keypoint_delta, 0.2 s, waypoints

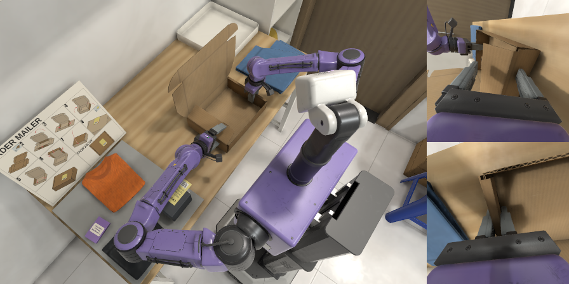R 173 1073 787, 0 100 2, -64 1 -77, 17. L 10 1009 550, 55 47 69, -30 88 -37, 84. Base. Camera 1867, -1 89 46, 100 1 0

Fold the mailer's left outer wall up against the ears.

R499509500489501483510499509 L505497510491505484491550487 B500500500
